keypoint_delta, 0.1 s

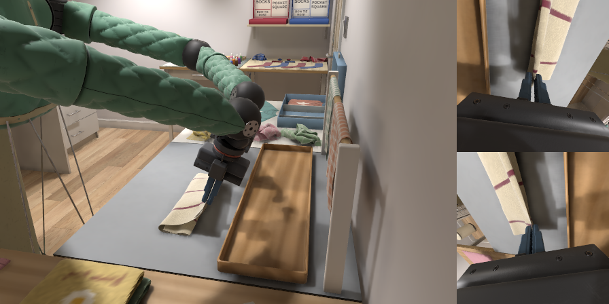R -51 418 745, -35 93 8, 91 36 -23, 2. L -25 425 949, -35 93 7, -91 -36 22, 8. Base. Camera 494, 0 38 93, 100 1 0

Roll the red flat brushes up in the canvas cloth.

R509520498496497501487495503 L508516498496497500487495503
